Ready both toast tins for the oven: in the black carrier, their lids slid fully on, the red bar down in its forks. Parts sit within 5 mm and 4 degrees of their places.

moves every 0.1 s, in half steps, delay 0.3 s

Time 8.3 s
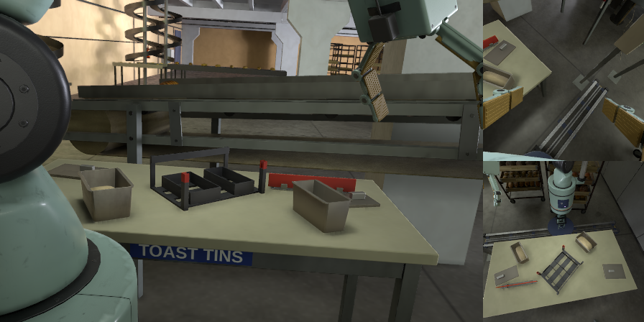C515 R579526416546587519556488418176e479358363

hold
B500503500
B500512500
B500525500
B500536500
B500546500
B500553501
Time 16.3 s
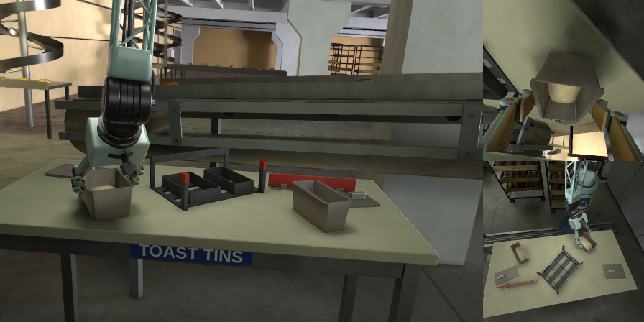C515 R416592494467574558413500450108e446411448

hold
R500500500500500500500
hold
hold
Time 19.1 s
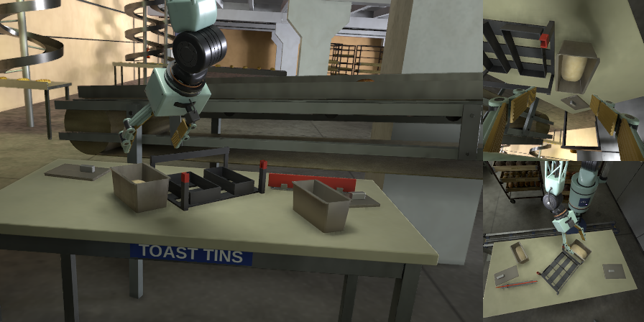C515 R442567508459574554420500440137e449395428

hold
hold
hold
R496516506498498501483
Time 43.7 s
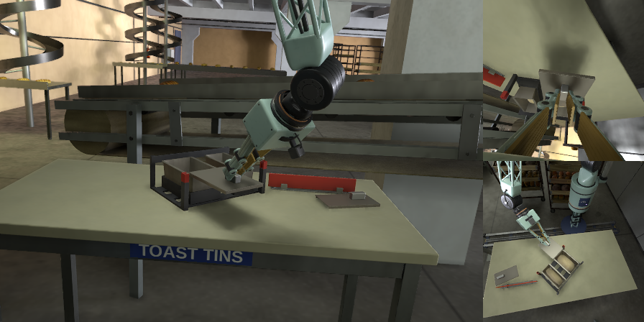C515 R499575489457571555421500438016e486413410

R481502523
R479500528
R474498532
R474500532
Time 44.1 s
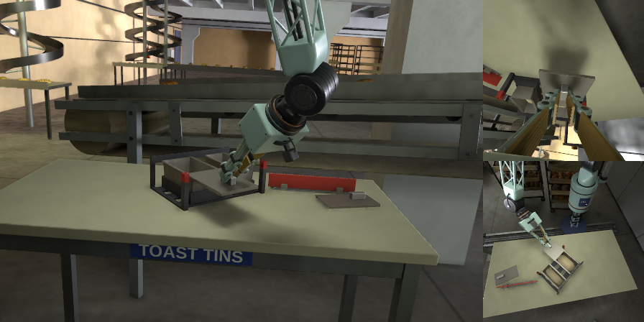C515 R496577493456570556421500438016e485415414

R474500532
R475502534
R474500532
R474500532
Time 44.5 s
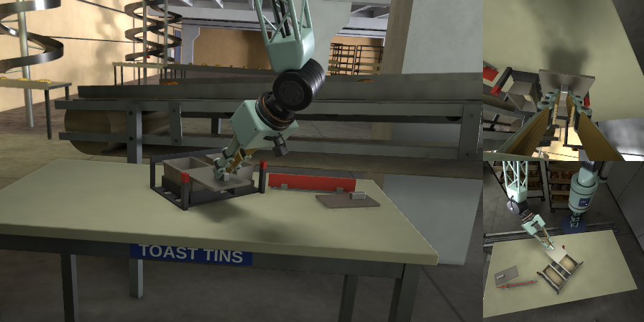C515 R491577499457571555421500438016e482414418

R474500532
R475500534
R473502535
R474502532
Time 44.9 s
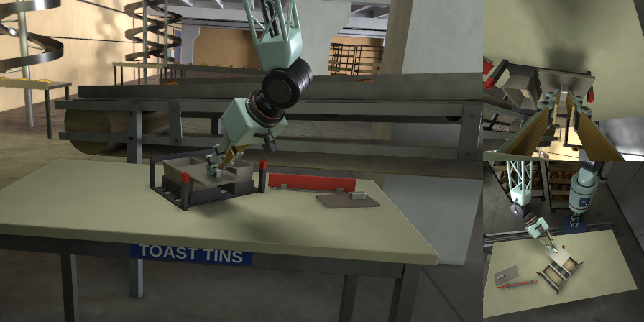C515 R486577506457571555421500438016e478414422

R474502532
R474500532
R475500534
R474500532
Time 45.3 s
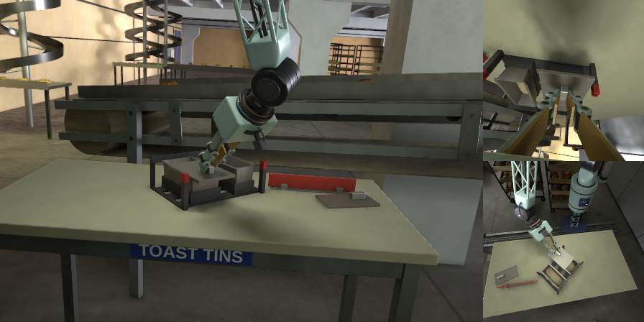C515 R480577513456571555421500438016e474414427

R476502531
R480500525
R486500519500500500519
R491500510
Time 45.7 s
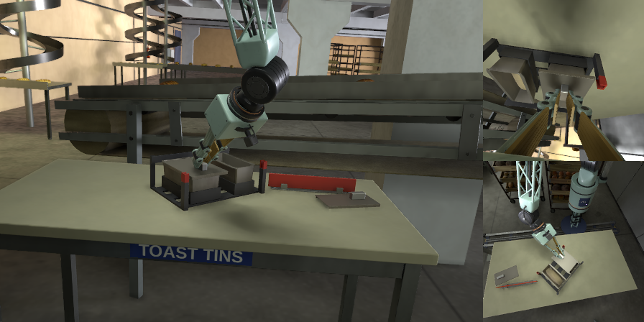C515 R475577520457571555421500438016e470414431

R497502503
hold
hold
hold
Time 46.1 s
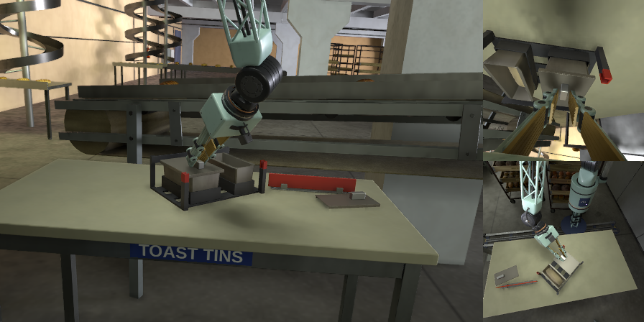C515 R472577523457571555421500438033e468414434

R504478499
R511458496
R538456493502504499500
R568470498503506501500
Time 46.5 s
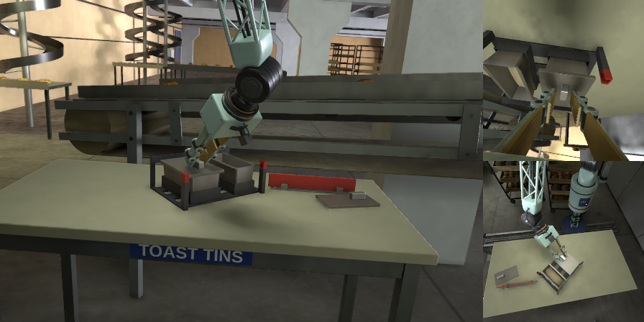C515 R473577523456571555421500438035e468414434

R590490503501508502500
R597506504501510502540
R599516505503510501540
R600516503504510500540
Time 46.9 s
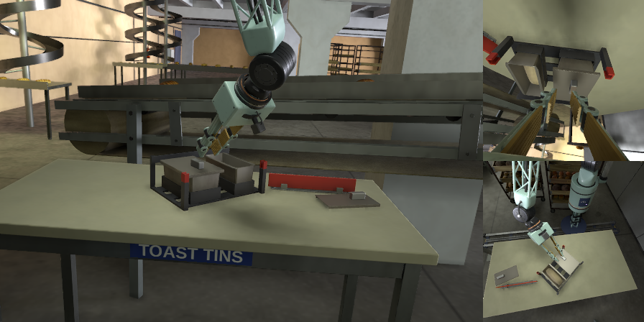C515 R483569522458571557419500441035e469411429

R601514505504512500530
R601516505504512499500
R601516505504512499500
R601514505504514499500
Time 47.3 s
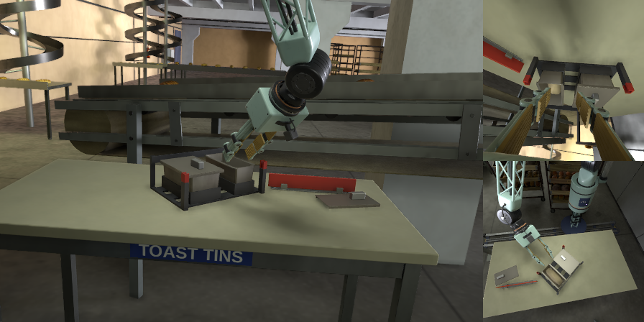C515 R505571523461570560416499446071e480419426

R601514505504514499500
R599516505504514499500
R599516505504514499500
R601514505503512497500
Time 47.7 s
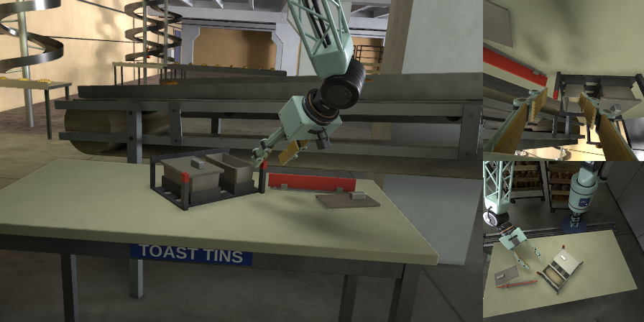C515 R527574523465569564412499453079e490428423

R602514506503512497500
R602516506504514499500
R601516505504514499500
R600516507504514499500
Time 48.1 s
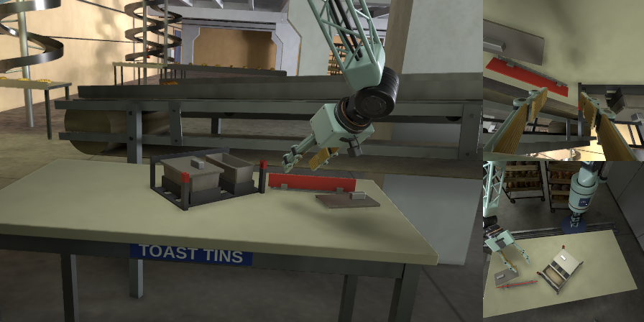C515 R549578524470568567409499459079e500440421

R600514507504514499500
R600514507506514498500
R597516506506514498500
R591518506506514498500
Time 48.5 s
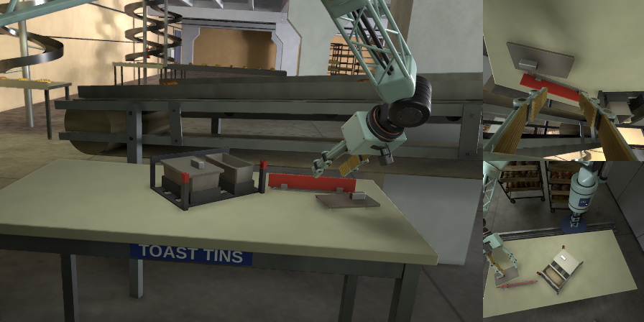C515 R571581525474568569406498466079e509454419

R567522510
R537524511505508496500
R515518509
hold
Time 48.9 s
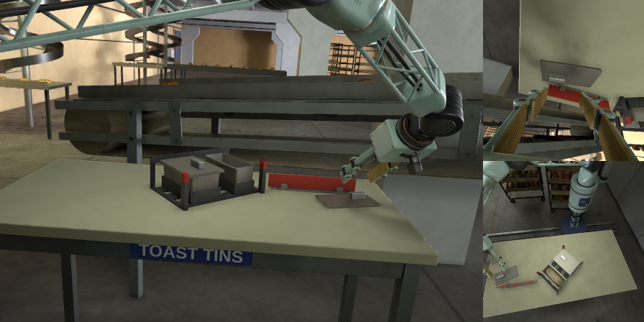C515 R592584526479567571404498473079e517470416

hold
hold
hold
R499514507500500500483
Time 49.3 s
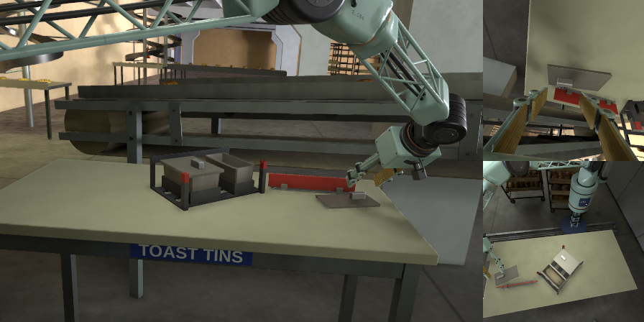C515 R595587527481566573403500475079e518476416

R495530515
R495542519
R492540518
R495532515
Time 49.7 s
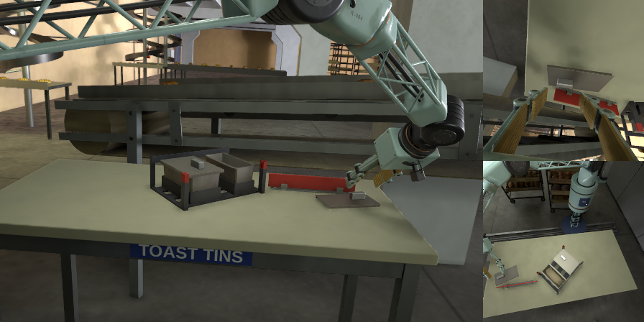C515 R594589528482566573403500476074e518476417

R498522512
R500510506
hold
hold
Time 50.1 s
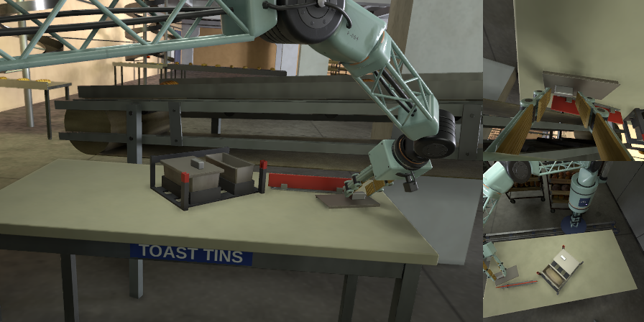C515 R593597531481566573403500475062e518484420

R499500498500500500468
hold
hold
hold
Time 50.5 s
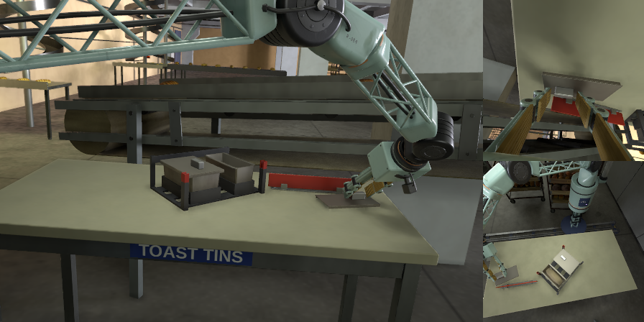C515 R593598532482566573403500476062e518485420

hold
hold
hold
hold
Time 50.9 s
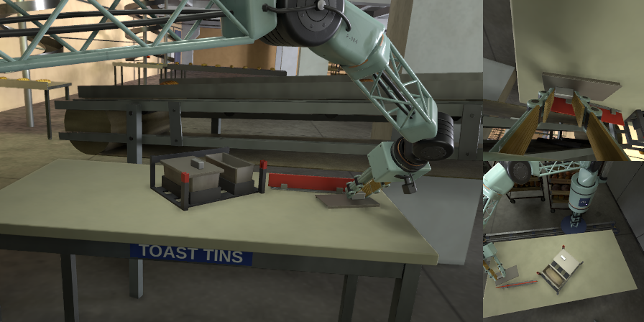C515 R593598532481566573403500475044e518485420

hold
hold
R500478500
R500454500500502500500
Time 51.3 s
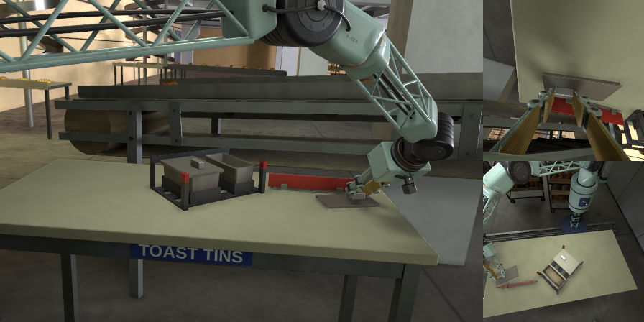C515 R593598532481565573403500475043e518485420

R488434498498508501500
R475428497498516501500
R462436496498524501500
R454454493496528500500
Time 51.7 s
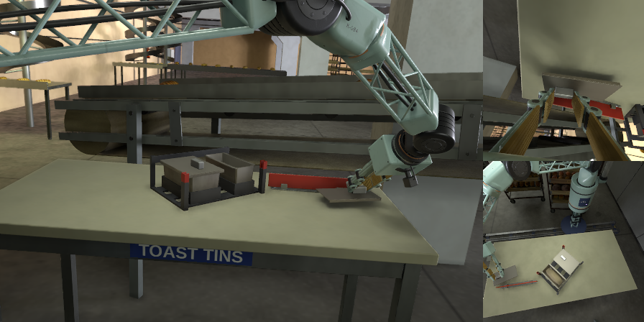C515 R593591532483565574403500477043e518481419

R446472494496530501500
R441476493496532501500
R442478491496532501500
R442480489495530504500
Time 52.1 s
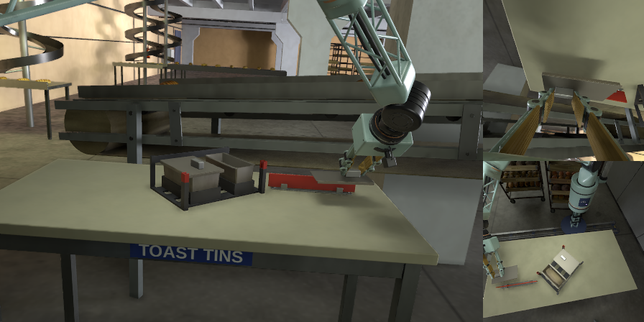C515 R585580531499564577400501498043e509454419

R444482488497528503500
R444484488496526501500
R445486488496524501500
R446486485499522503500
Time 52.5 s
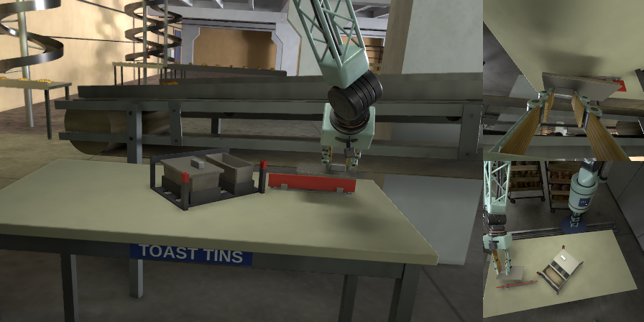C515 R572575528518565574403500523043e495433421

R448486484499522503500
R446488485498522501500
R444488484498522501500
R442486480498522501500
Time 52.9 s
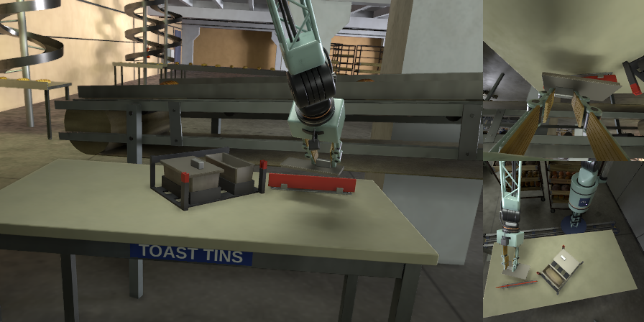C515 R560572524531565569409500541043e483420424

R440486479498522501500
R437486478498524501500
R435484477500526500500
R432484476500526500500
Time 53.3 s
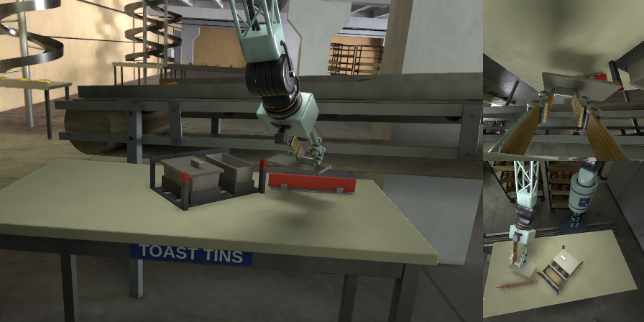C515 R548569519542565563417500556043e472412427

R429498475498526501500
R429516475498526501500
R450532483497520499500
R480542493499510498500
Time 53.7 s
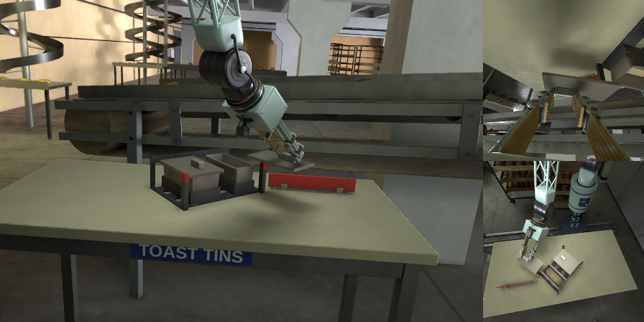C515 R532566513553565554429499570043e458404431

R501532502500504500500
R503514503
R499498503
hold
